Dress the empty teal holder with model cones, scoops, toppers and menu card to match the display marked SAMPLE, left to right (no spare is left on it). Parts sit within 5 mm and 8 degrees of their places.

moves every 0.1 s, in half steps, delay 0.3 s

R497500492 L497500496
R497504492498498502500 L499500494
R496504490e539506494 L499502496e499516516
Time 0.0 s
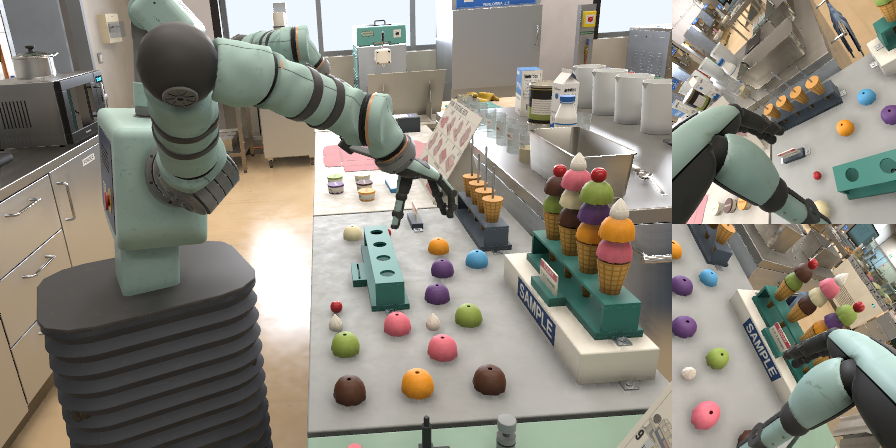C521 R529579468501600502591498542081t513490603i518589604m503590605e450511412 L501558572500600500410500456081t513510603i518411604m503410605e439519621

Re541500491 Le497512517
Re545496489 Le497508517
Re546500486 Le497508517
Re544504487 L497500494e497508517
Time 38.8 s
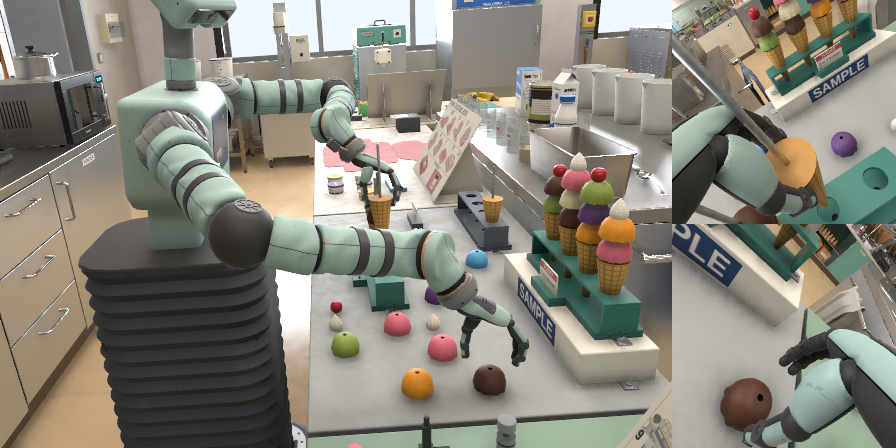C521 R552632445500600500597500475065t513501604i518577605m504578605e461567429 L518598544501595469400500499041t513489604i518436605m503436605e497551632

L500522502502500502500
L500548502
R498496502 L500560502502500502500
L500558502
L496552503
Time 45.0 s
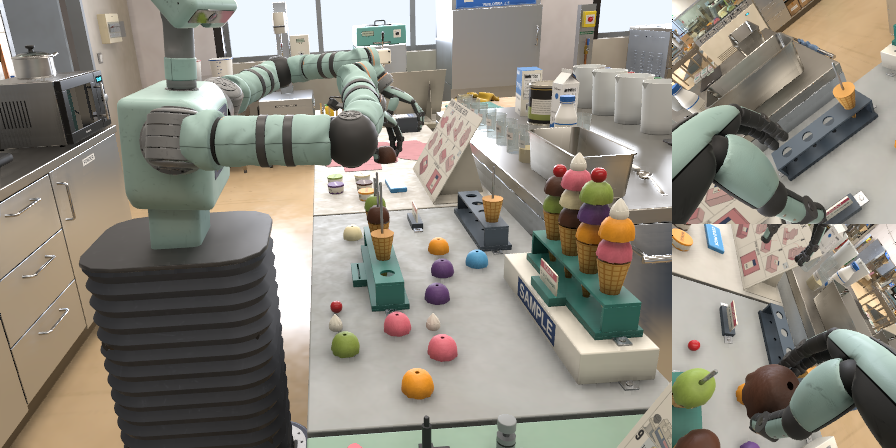C521 R524580576500600498571501570045t513510604i517568605m503568605e501550486 L543575630500598479400499499068t513501605i518421605m503420605e457538679

R497500496
hold
hold
hold
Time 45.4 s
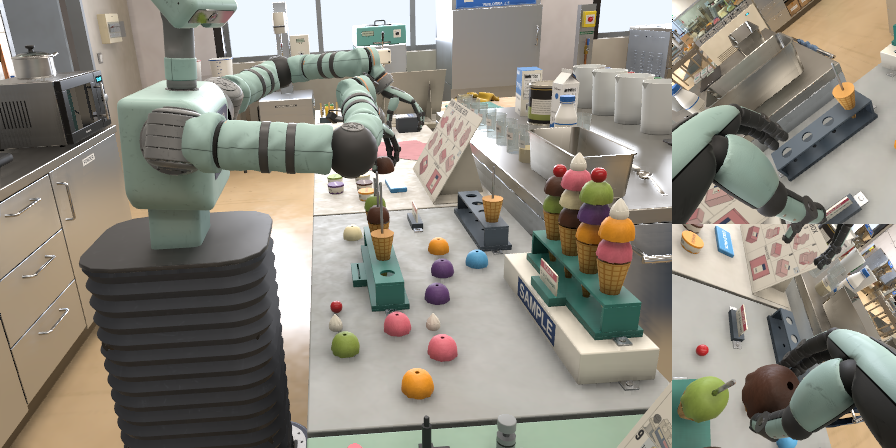C521 R523586578501600500569500572045t513510604i517568605m503568605e501555488 L543575629500598479400499499068t513501605i518421605m503420605e457538679

R499496496 L497496496
R499496492 L497496494
L497496494
R497498496
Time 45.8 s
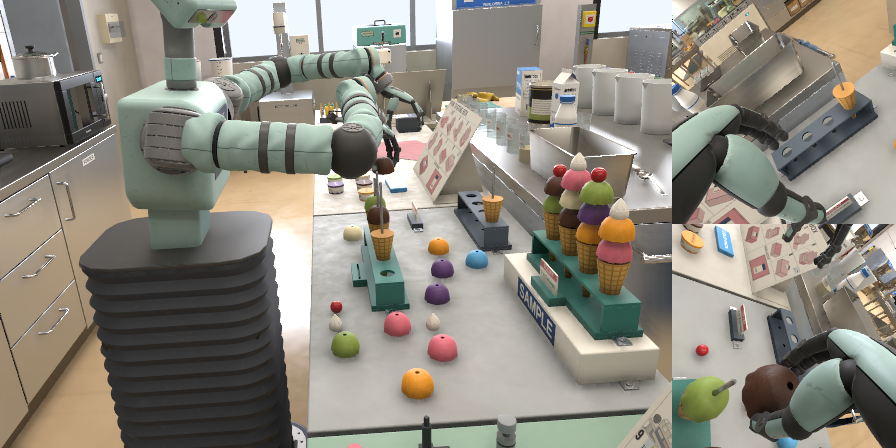C521 R523586579501600500569500572045t513510604i517568605m503568605e501555488 L543575629500598479400499499068t513501605i518421605m503420605e457538679

hold
hold
R482504515
R469512531500500502500
R472512529
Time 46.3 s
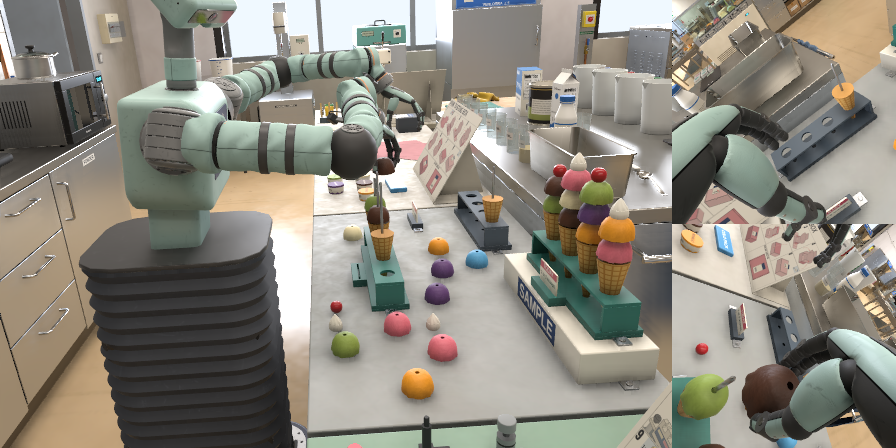C521 R523586578501600500569500572045t513510604i517568605m503568605e501555487 L543575629500598479400499499068t513501605i518421605m503420605e457538679

R482508517
R491508506e497518507
R496516499
R497534496
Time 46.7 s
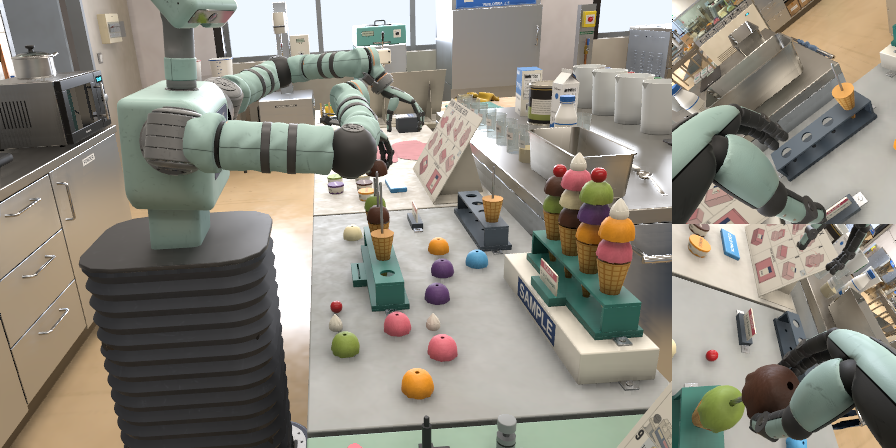C521 R519589583500600500569500572045t513510604i517568605m503568605e501556492 L543575629500598479400499499068t513501605i518421605m503420605e457538679

R497550496
R498548498
R498538498
R497520496
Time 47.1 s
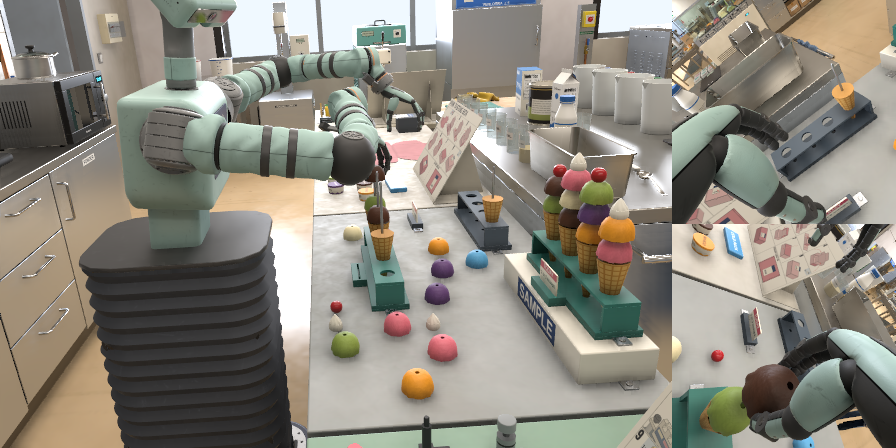C521 R518594584500600500570500572045t513510604i517568605m503568605e500560493 L543575629500598479400499499068t513501605i518421605m503420605e458537679

hold
hold
R498498498t501514498 L503500493
R498498498500504500500t500507500i500495500m500498500 L530512473496490499500
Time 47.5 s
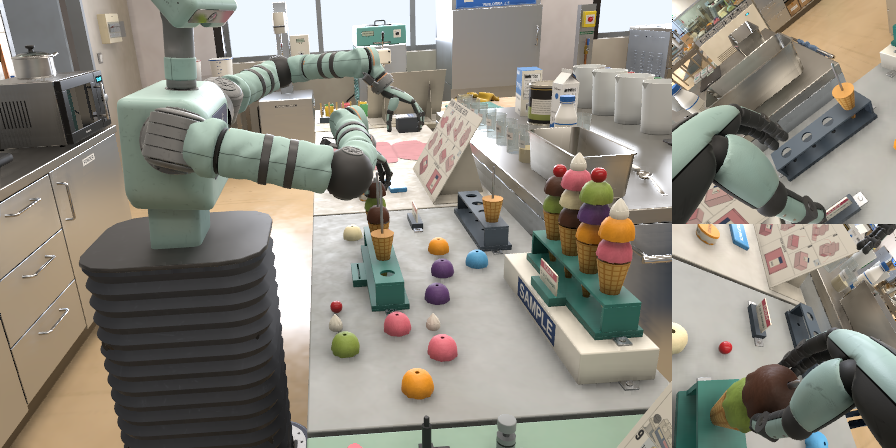C521 R518602584500600500570500572045t513510604i517568605m503568605e499566492 L543575629500598479400499499068t513501605i518421605m503420605e457537679

R498498498500508500500t500499500i500501500m500501500 L559524450491480497500
L573530440489478498500
Rt500499500i500502500m500502500 L575532437488478498500
Rt500498500i500502500m500502500 L573532438489476496500
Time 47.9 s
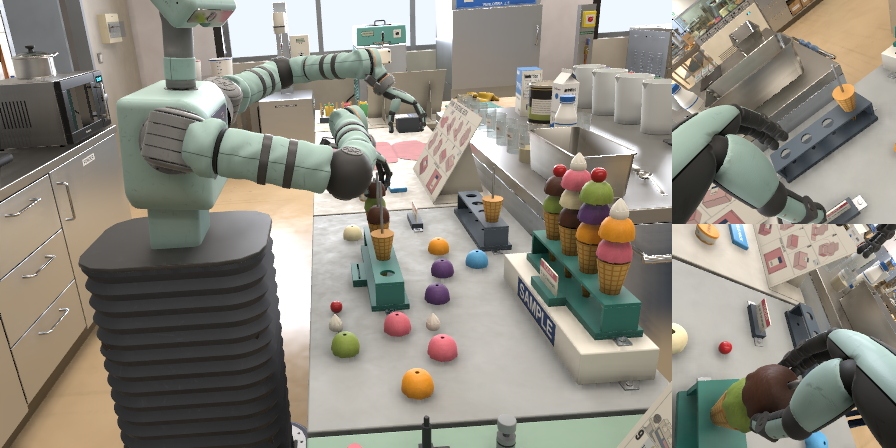C521 R518602584500600500570500571045t513510604i518568605m503568605e499566492 L546576627500597478400500496068t513501605i518421605m503420605e461539677

Rt500497500i500503500m500503500 L571530438489476494500
Rt500496500i500505500m500505500 L571530438489476494500
R498490498i500504500 L571532438489476494500
R498454498502498500500i500502500 L573532438491476493500
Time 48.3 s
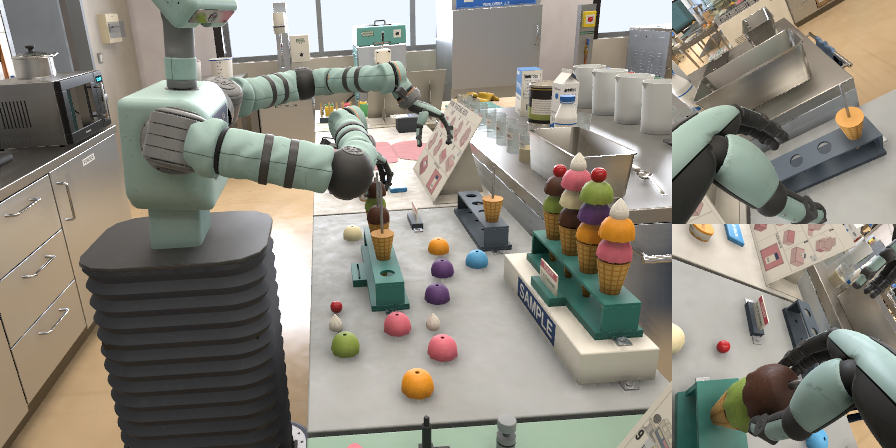C521 R518603584500600500572500569050t513508604i518570605m503570605e499566493 L563584614505595470402499479068t513501605i518421605m503420605e476547666

R498414498 L571534440491476493500
R497394496 L566540443491476491500
R497388492 L557550450492480491500
R496390476 L535554466495488493500
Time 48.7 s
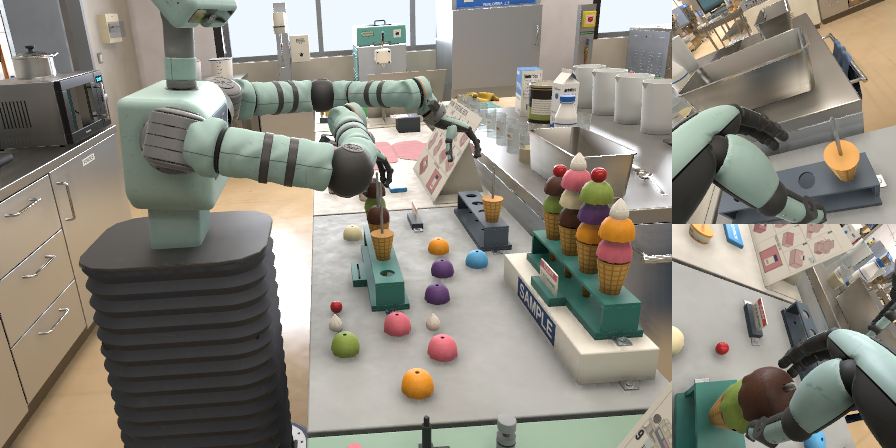C521 R518598584500600500572500570058t513504604i518575605m503574605e500563493 L579591601514592464407499462068t513501605i518421605m503420605e489553650

R497402454 L514552484497494496500
R496434426 L503532495
R496464401498498500500
R498484389e478508400
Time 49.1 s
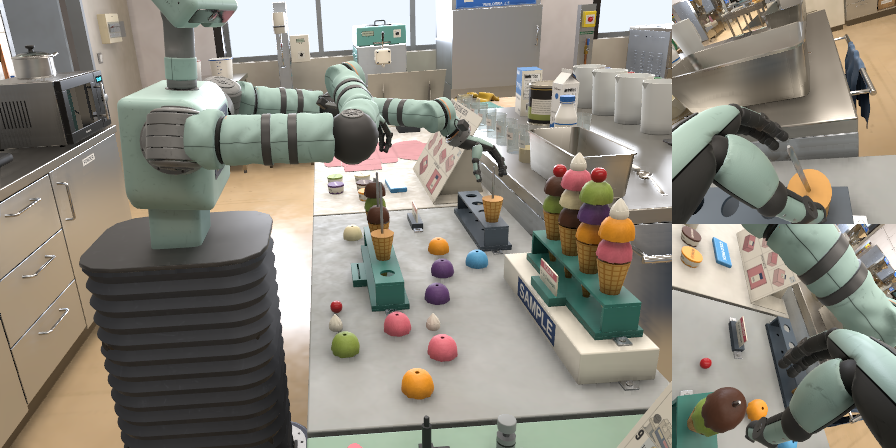C521 R518575581500600501571499570058t513504604i518575605m503575605e502547492 L592602591522589461413499451068t513501605i518421605m503420605e496560632

R500494385e469518398
R498498385e461520399
R498498387e451514398
R498500387e442510402
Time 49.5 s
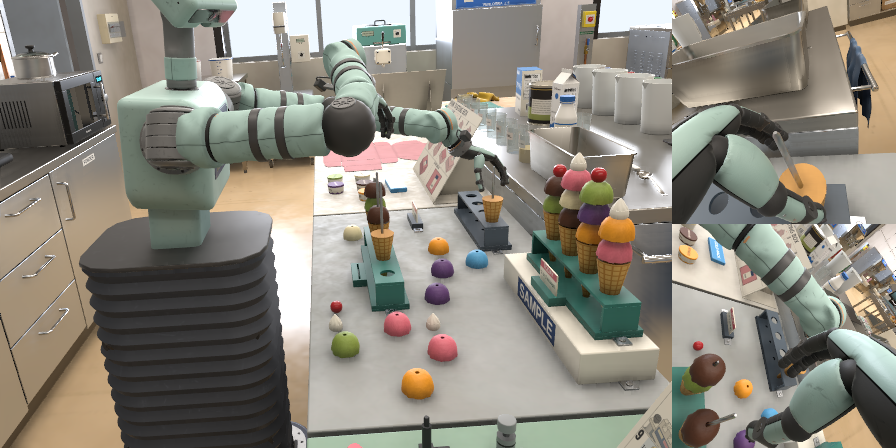C521 R518566562501600501571499571058t513504604i518575605m503575605e499543474 L593607591523589461414500450068t513501605i518421605m503420605e496562630

R498498387e434512407
R498498387
R498500387
R498500387
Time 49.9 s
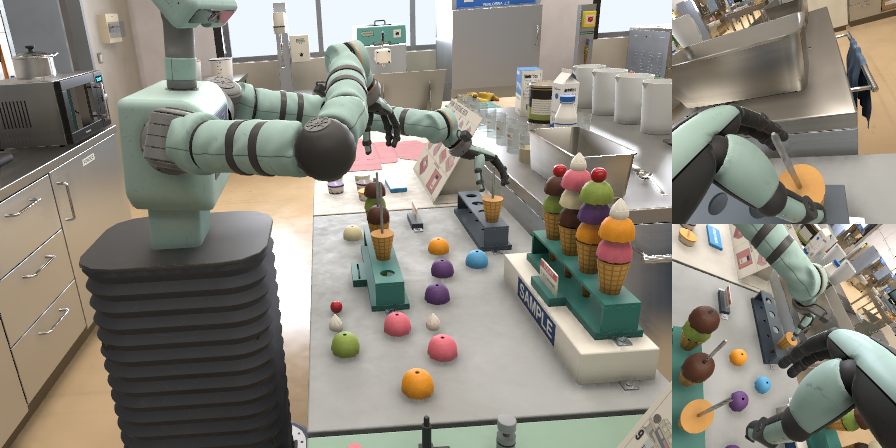C521 R518566537501600501571499571058t513504604i518575605m503575605e489545451 L593607591523589461414500450068t513501605i518421605m503420605e496562630

R498498387
R498500387500498500500e415496449 L496496501
R498502387e416498457
R498508389 Le503494495
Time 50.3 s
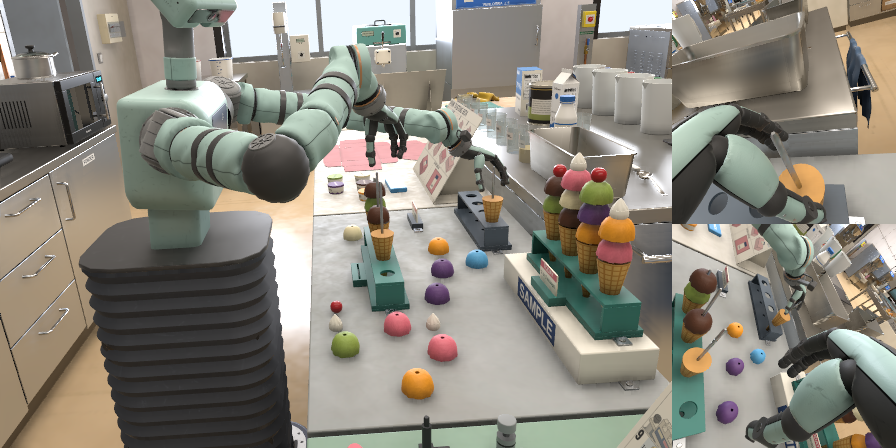C521 R519565513501600501571499571058t513504604i518575605m503575605e471546433 L593607590523589461414500450068t513501605i518421605m503420605e496562630

R500520397
R499540429
R497554466
R498536490
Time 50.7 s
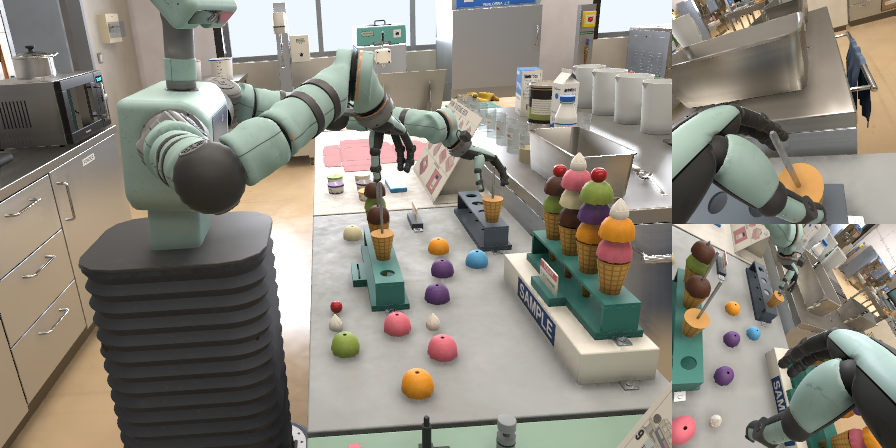C521 R519566488501600502570498572058t513504604i518575605m503575605e452544423 L593607590523589461414500450068t513501605i518421605m503420605e496562630

hold
R496500503498500500500
R496498501
hold
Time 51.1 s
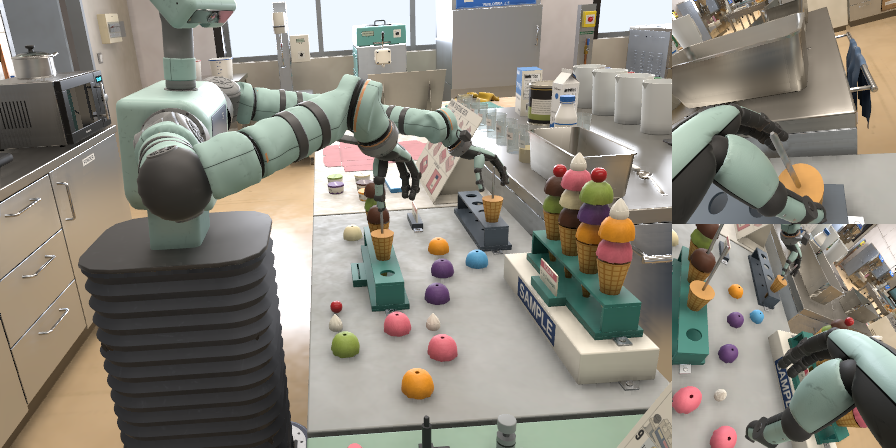C521 R519575478501600501570499571058t513504604i518575605m503575605e444545420 L593607590523589461414500450068t513501605i518421605m503420605e496561630

hold
R496496503 L496498503
R497496505 L497498505
hold
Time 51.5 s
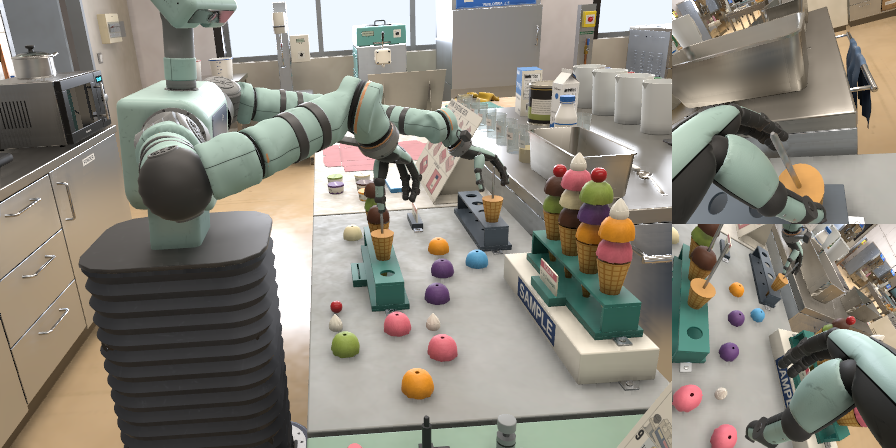C521 R519575478500600501570499571058t513504604i518575605m503575605e444545420 L593607590523589461414500450068t513501605i518421605m503420605e496561630

hold
L496496503
hold
R497518509503500504500t500497500i500503500m500503500 L496510503t500496500i499505500m500505500
R499554518510500511500 L497534505500498500500
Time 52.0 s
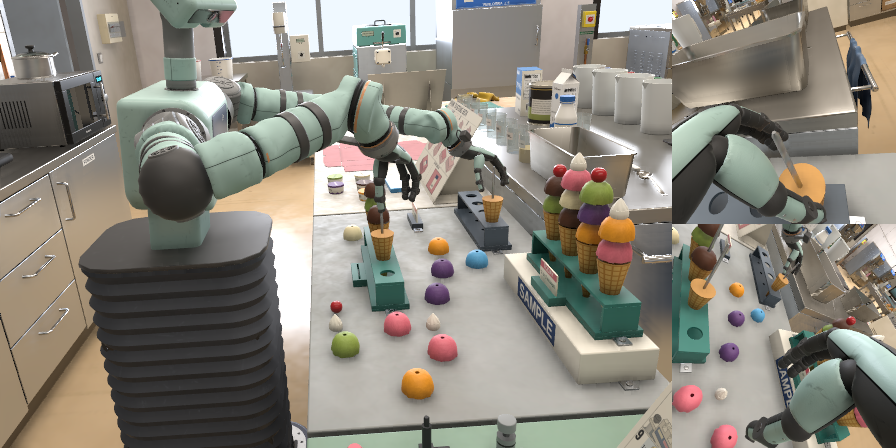C521 R519575478500600501570499571058t513504604i518575605m503575605e445545420 L593607591523589461414500450068t513501605i518421605m503420605e496561630

R502580524512500514500 L497548505t500496500i500505500m500505500
R502588526514500514500 L496546503t500496500i500505500m500505500
R502588526514500514500 L496532503t500496500i500505500m500505500
R501588528514500514500 L496512501t500496500i500505500m500505500
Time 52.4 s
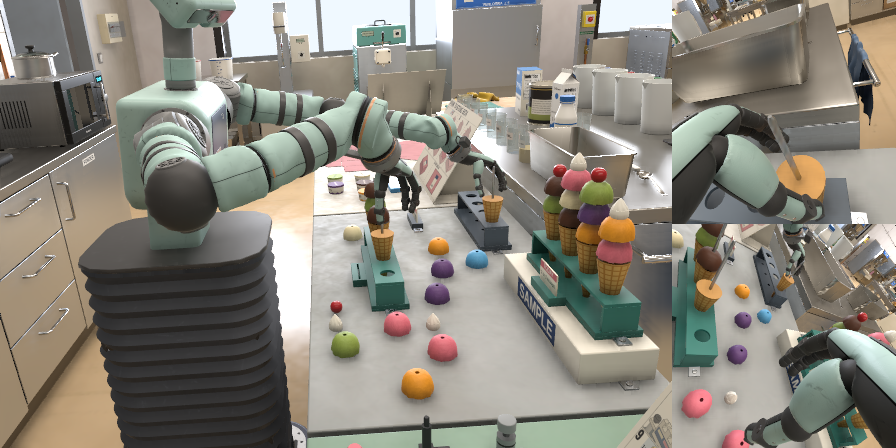C521 R519583481495600505570500572063t513502605i518577605m503577605e446549420 L593612591523589461414500449061t513498605i517425605m503424605e496563630

R500590526515500516500 Lt500496500i500505500m500505500
R500590526514500514500e514578526 Lt500496500i500505500m500505500
R502590524514500512500 Lt500496500i500505500m500505500
R501590520510500511500 Lt500496500i500502500m500505500
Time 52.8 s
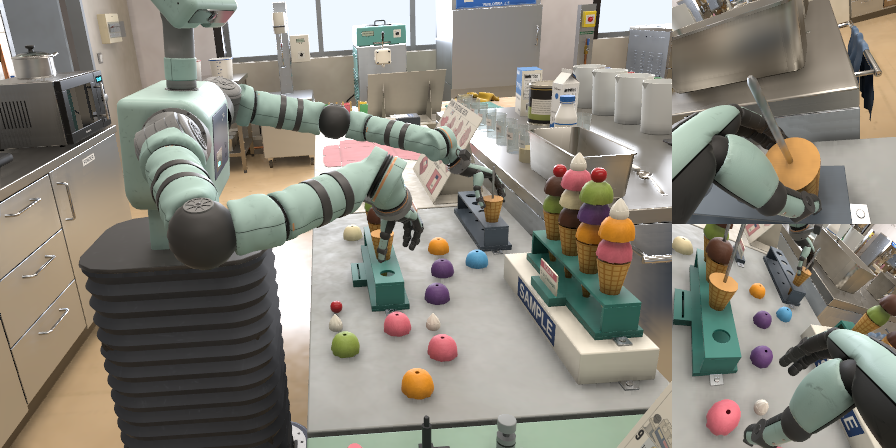C521 R520604487483597516570500572064t513501605i518577605m503577605e449563423 L593618591523589461414500449051t513493605i518431605m503430605e495567628

R498580514507502507500 Lt500501500i500499500m500505500
R497564509503502504500 Li500499500m500505500
R499542504 Lt500495500i500504500m500501500
R498516502 Lt500488499i500507499m500502499
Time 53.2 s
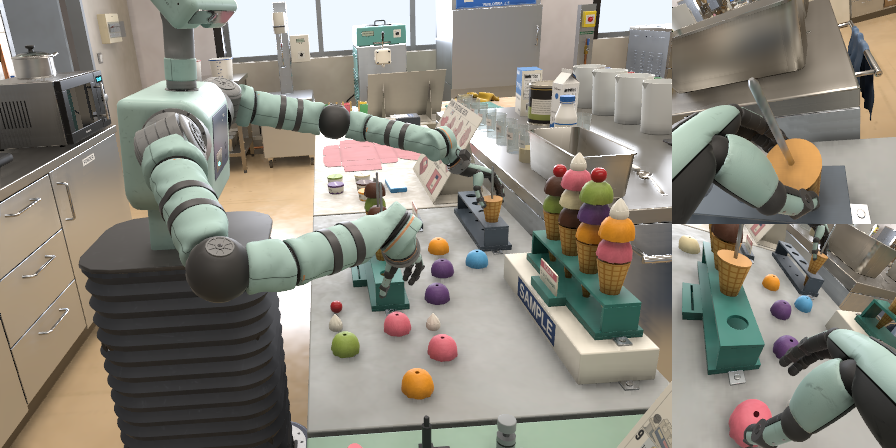C521 R520624492474593525570500572064t513501605i518577605m503577605e452579429 L593618591523589461414500449044t513491605i518434605m503436605e495567628

Lt500483498i500510498m500503498
Lt501485498
Lt501485498i500510499m501506499
hold
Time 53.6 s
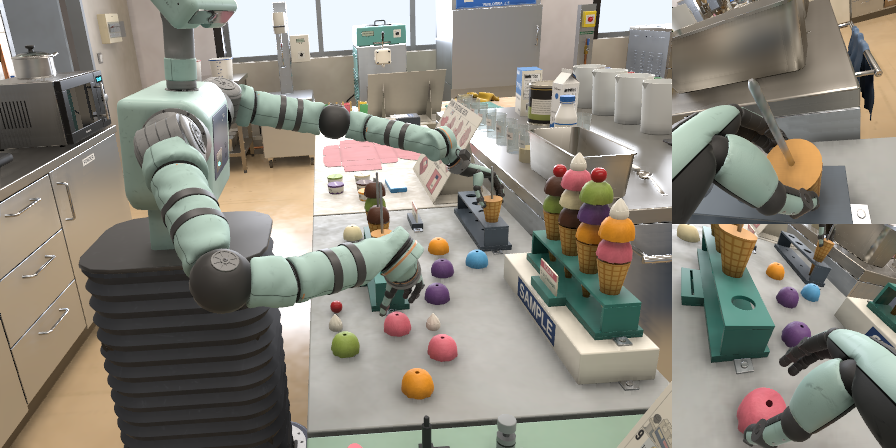C521 R520632492473593526570501571064t513501605i518577605m503577605e451585432 L593618591523589461414500449042t513491605i518435605m503436606e495567628

L496474501
L496434501
L496404501
L492392499e506448515
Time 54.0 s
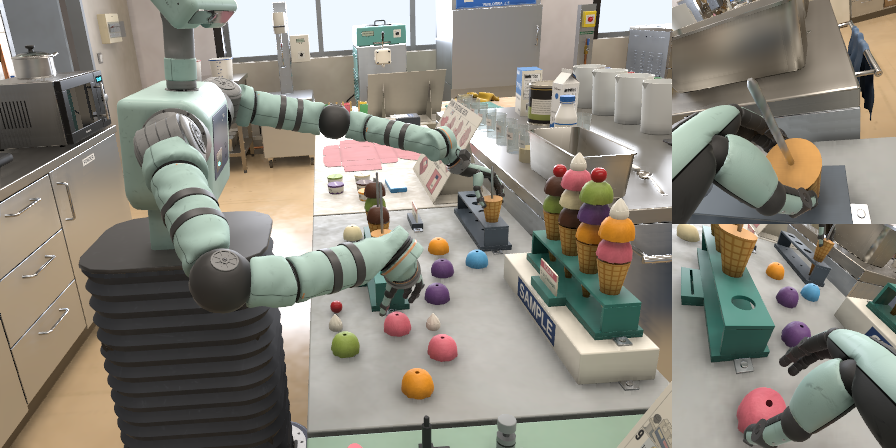C521 R520632492473593526570501571064t513501605i518577605m503577605e451585432 L593618591523589461414500449041t512490605i518435606m504436605e495567628

L482392489500502500500e503446518
L465404473500508500500
L446428456500512500500
R498496500 L430456440500514502500
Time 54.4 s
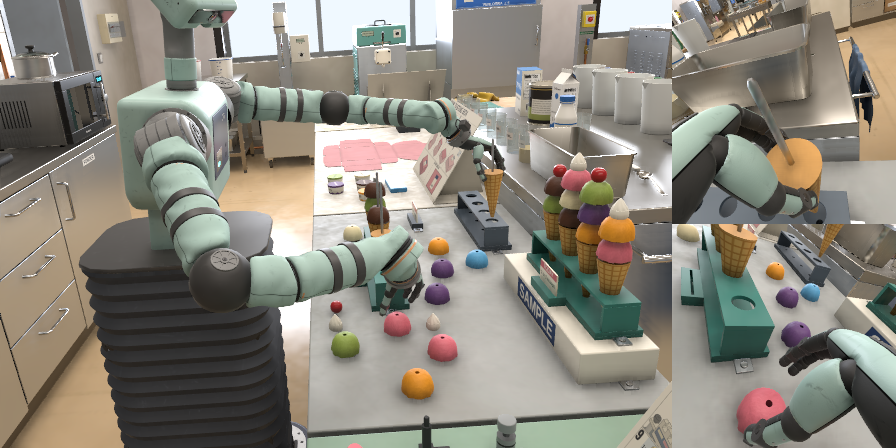C521 R520632492473593526570501571064t513501605i518577605m503577605e451585432 L592598590524589461414500449041t512490605i518435606m504437606e496559632

L420478432500516502500t503485498
L416490429500518502500
L415496427500518502500
L416498429500516502500e503496493
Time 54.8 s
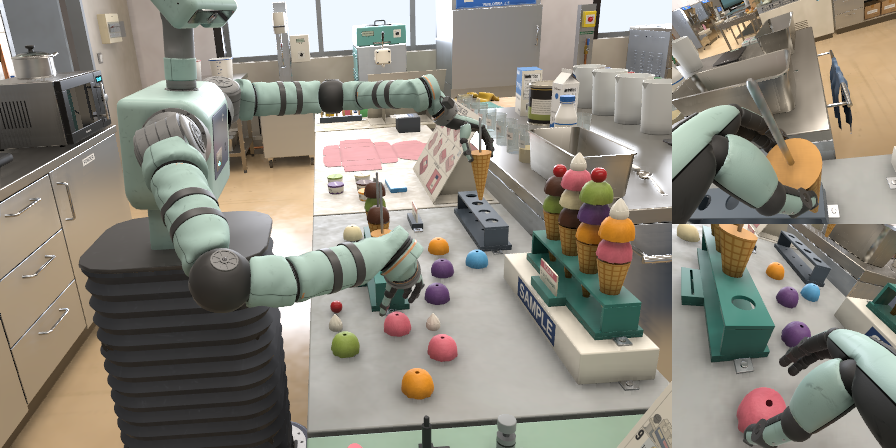C521 R520632492473593526570501571064t513501605i518577605m503577605e451585432 L580585579520589460410501456041t512490605i518435606m504437606e495552638

L416500429500518502500e504494489
L415500427500518502500
L415498427500518502500
L416498429500518502500
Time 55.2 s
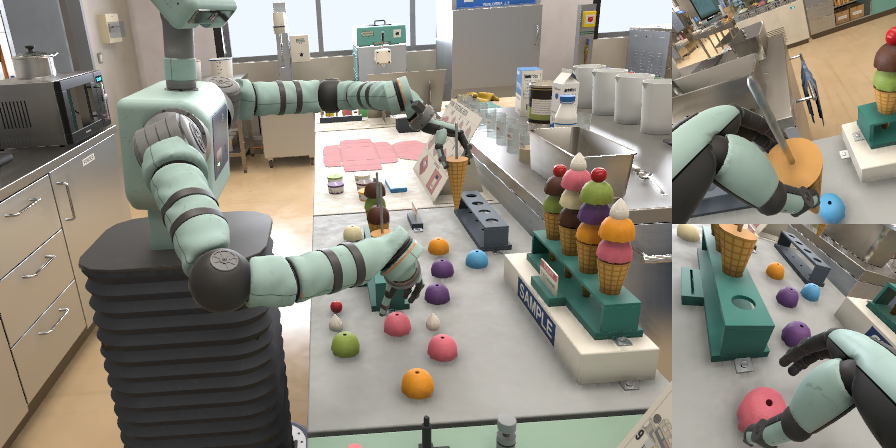C521 R520632492473593526570501571064t513501605i518577605m503577605e451585432 L562584563515590458405501468041t514490605i518435606m504437606e495552639

L416498429500518502500
L416498429500516502500
L418500430500516500500t500485498i499510498
L418504430500518500500
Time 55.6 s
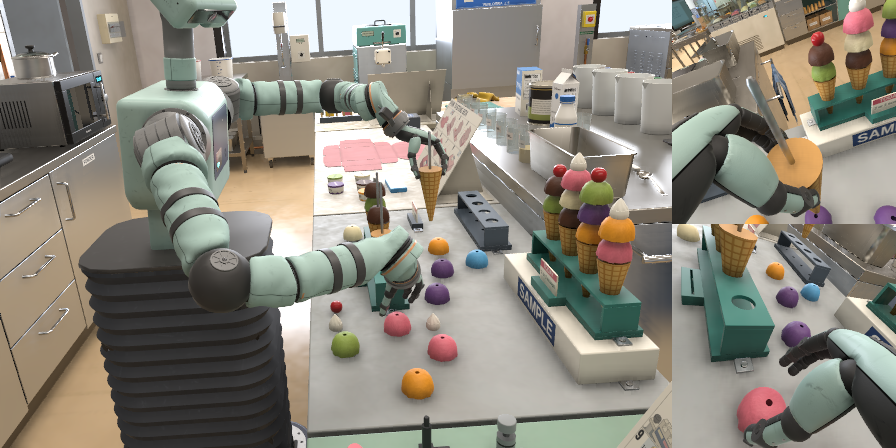C521 R520632492473593526570501571064t513501605i518577605m503577605e451585432 L544584547509590457402501480041t514490605i518435606m504437606e496551634

L425518437500516502500
L437544447500512502500
L456556465500510500500
L475548484
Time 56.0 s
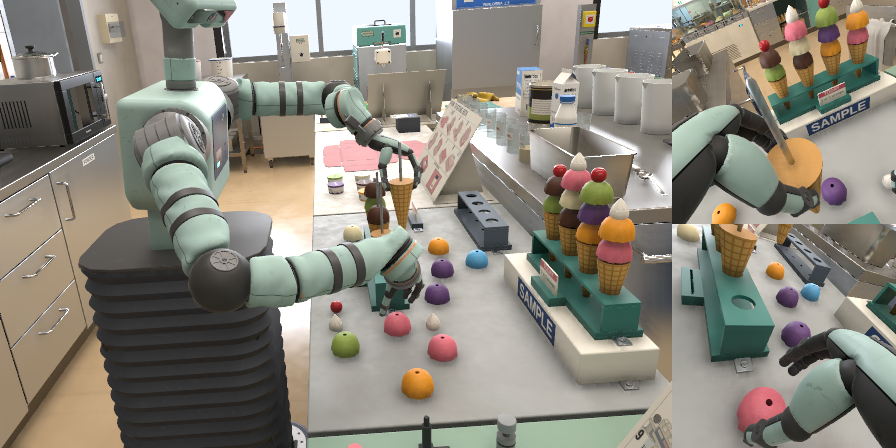C521 R520632492473593526570501571064t513501605i518577605m503577605e451585432 L527586531504590457400501493041t514490605i518435605m504437606e499551624

L489530498
L496512503
hold
hold
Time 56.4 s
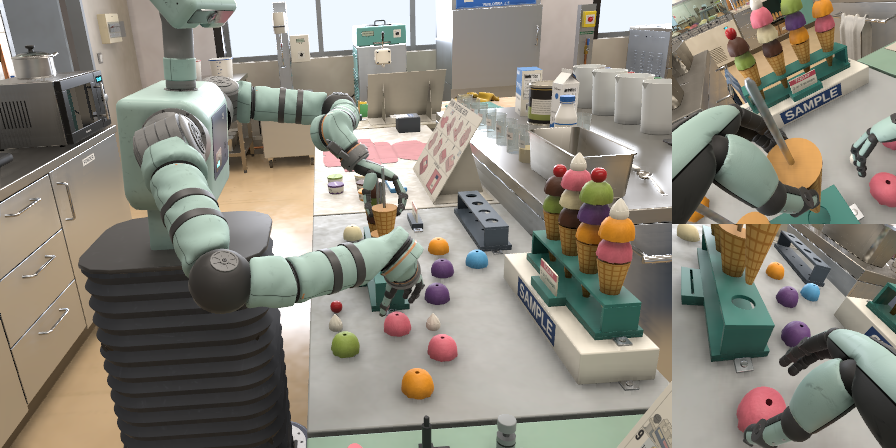C521 R520632492473593526570501571064t513501605i518577605m503577605e451585432 L519597524501590457400500498041t514490605i518435605m504437606e499559617

hold
L501522504500500502500
L503548506
L501558506e492532501
L499556504500500500500
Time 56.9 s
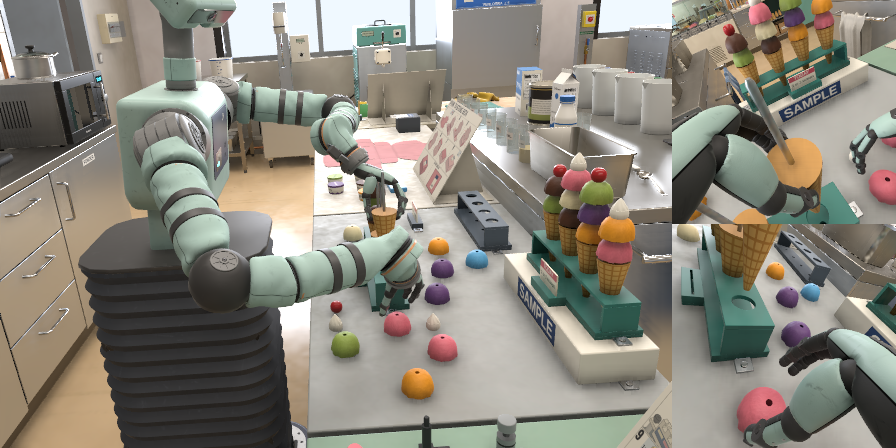C521 R520632492473593526570501571064t513501605i518577605m503577605e451585432 L519598524501590457400500498041t514490605i518435605m504437606e498560617

L498550502
L496542503
L496530503t499485498m500505498
L498518502
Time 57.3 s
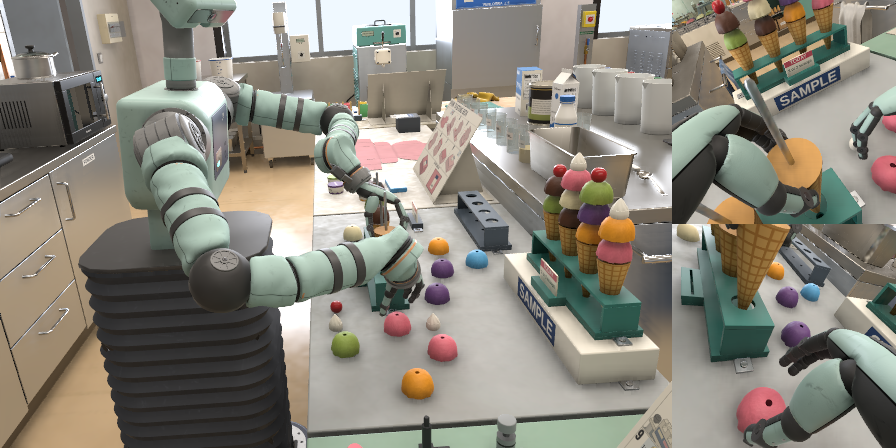C521 R520632492473593526570501571064t513501605i518577605m503577605e451585432 L520610524500590457400499498041t514490605i518435605m504437606e497567617

L498506502
hold
hold
hold
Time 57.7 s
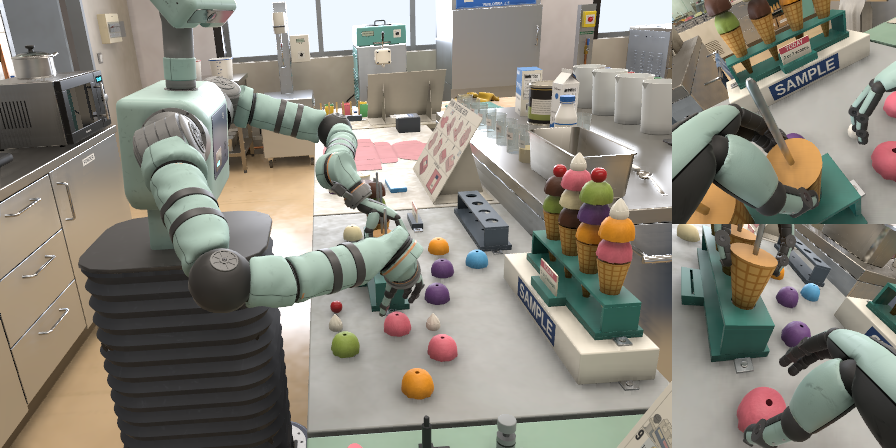C521 R520632492473593526570501571064t513501605i518577605m503577605e451585432 L519618524500590457400499498041t513490604i518435605m504437605e495572617

R500522502t500505500i500495500m500495500 L498498502500504500500t500493499i500505499m500503499
R500546502502500500500 L498496502500508500500t501500500i500501500m500501500
R498548502t500505500i500495500m500495500 Lt500501500i500499500m500499500
R498538502t500505500i500495500m500495500 Lt500501500i500498500m500498500
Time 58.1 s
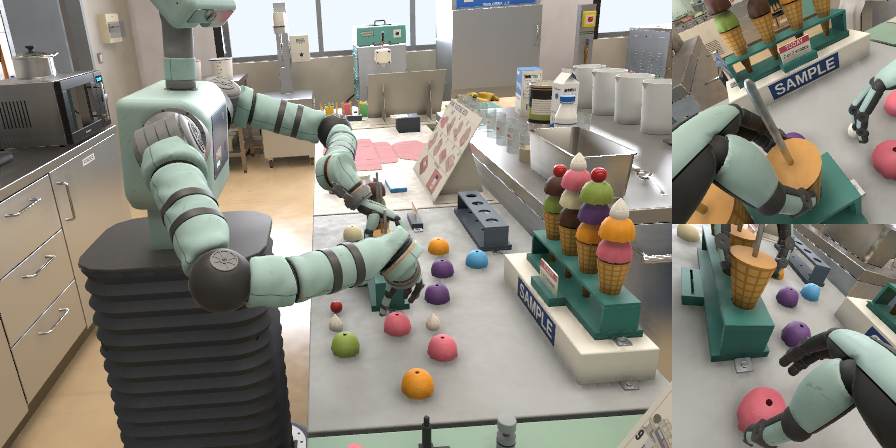C521 R520633492473593526570500571064t513501605i518577605m503577605e451585432 L519618524500590457400499499041t513490604i518435605m504437605e495572617

R498522502t500504500i500495500m500495500 Lt500501500i500497500m500497500
Rt500504500i500495500m500495500 L498498502t500502500i500497500m500497500
Rt500499500i500495500m500495500 Lt500507500i500491500m500490500
R498496502t500504500i500498500m500499500 Lt500510500i500488500m500487500
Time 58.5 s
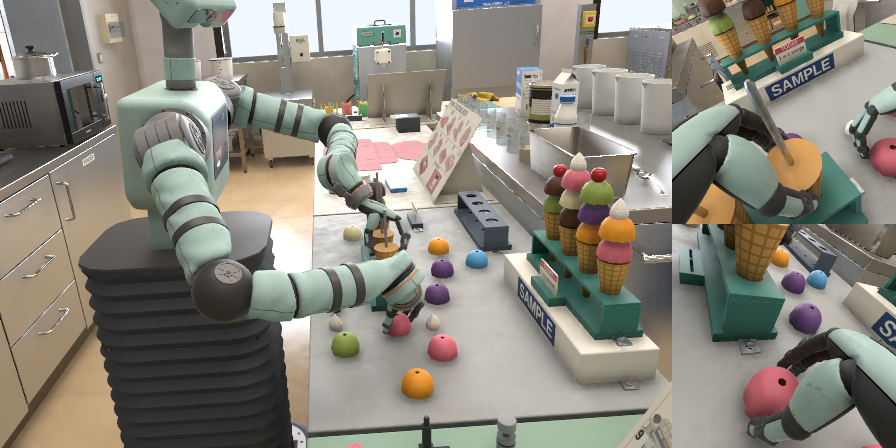C521 R520643492473592527570500571051t513507605i518570605m503571605e451590435 L519618524498590457400499502046t513492604i518434605m504435605e495572618

Rt500511499i500496499m500499499 L498496500500498500500t500507500m500489500
Rt501517498i500494499m500498499 Lt500503500
Rt501515498i500493499m500496499
Rt501514498i499490499m500493499 L498490502
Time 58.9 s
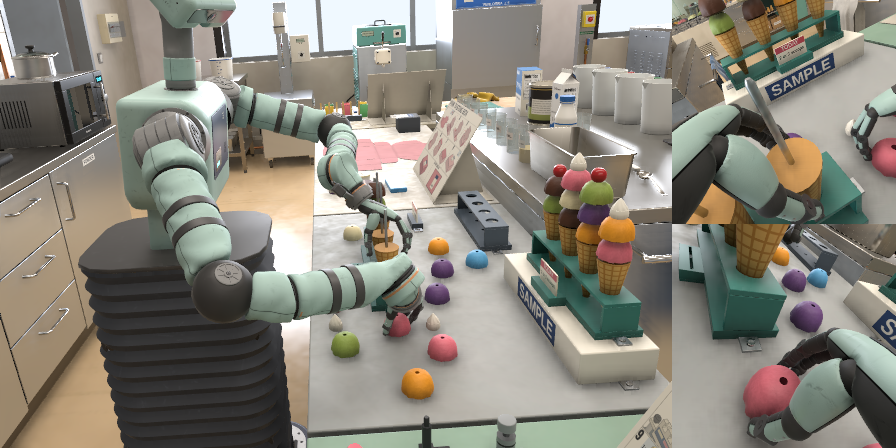C521 R520643492473592527570500571048t513507605i518568605m503568605e451591435 L519618524498590457400499502064t513500605i518423606m503424605e495572618

L496452503
R498490502 L498410502e516444501
R498456502 L498390502e518428499
R499420504 L496386501e516426497
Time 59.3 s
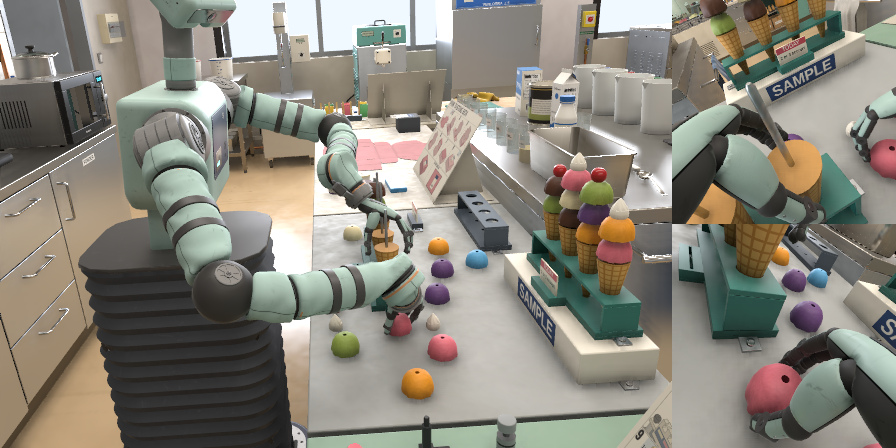C521 R520643492473592527570500571046t513510604i518568605m503569605e451591436 L519616524498590457400499501068t513501605i518420605m503421605e495571618

R501400516500504500500 L498386502500498500500
R501392528500508500500 L499386504
R502390540500512500500 L506390515500502500500
R504394548500514500500 L517404532502504500500
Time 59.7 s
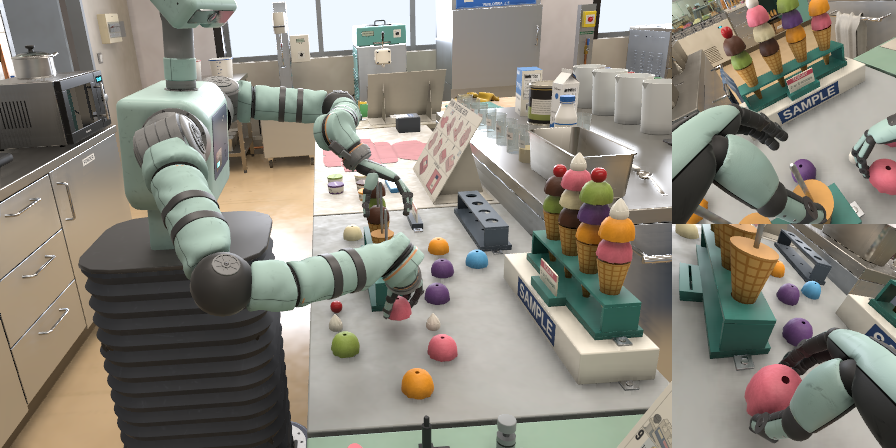C521 R521632493473593527570500571046t513510604i517567605m503568605e451586433 L519593524499590457400499501068t513501605i518420605m503421605e499557618

R504396552502514500500 L536446557502506500500
R504396552502516500500 L551490579504510499500
R507398554500516502500e540460510 L557522590504512499500
R504404552500516502500 L557536590504510499500
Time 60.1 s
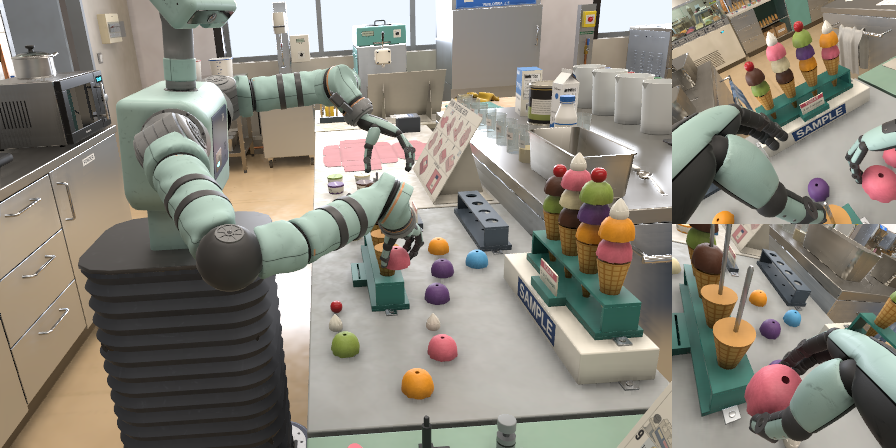C521 R521609502476593528577500564046t513510604i517567605m503568605e456575429 L522572529498591458400499502068t513501605i518420605m503421605e499543621

R503430544502514500500 L555538588504510499500
R501462534502510500500 L554540586504510499500
R499484518 L554540584504510497500
Rt500515498i500491499 L554540584504510497500
